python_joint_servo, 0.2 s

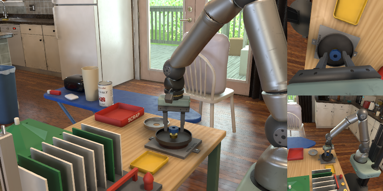R joints 1 14 -10 126 3 41 54, 425 -70 71, 0 0 -100, 92 38 0, 48. Torso joints 365. Base. Camera -58 817 533, 54 -78 -32, -83 -56 -2
arm.servo_j([0.025, 0.249, -0.169, 2.191, 0.058, 0.707, 0.944])
arm.gripper.move(0.048)
torso.move(0.365)
base.move(0.000, 0.000, 0.000)

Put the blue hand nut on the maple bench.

arm.servo_j([0.025, 0.248, -0.169, 2.192, 0.058, 0.706, 0.944])
arm.gripper.move(0.010)
